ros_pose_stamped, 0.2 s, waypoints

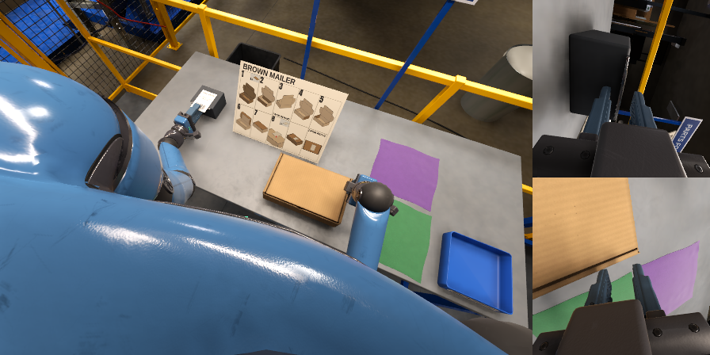R 438 -147 138, 47 1 -88, 88 0 47, 30. L 550 578 76, 100 1 -5, 5 0 100, 28. Base. Camera 83 25 813, 36 17 -92, 42 -91 0
right_pose: {position: {x: 0.4380, y: -0.1468, z: 0.1381}, orientation: {x: 0.684, y: 0.688, z: 0.174, w: 0.168}}
right_gripper: {position: 0.0302}
left_pose: {position: {x: 0.5496, y: 0.5780, z: 0.0757}, orientation: {x: 0.510, y: 0.514, z: 0.489, w: 0.487}}
left_gripper: {position: 0.0278}
base: {forward: 0.0000, left: 0.0000, turn_left: 0.000}

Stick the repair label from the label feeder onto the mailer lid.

right_pose: {position: {x: 0.4380, y: -0.1468, z: 0.1380}, orientation: {x: 0.684, y: 0.688, z: 0.174, w: 0.168}}
left_pose: {position: {x: 0.5524, y: 0.5788, z: 0.0749}, orientation: {x: 0.505, y: 0.511, z: 0.493, w: 0.491}}
left_gripper: {position: 0.0245}
base: {forward: 0.0000, left: 0.0001, turn_left: 0.000}
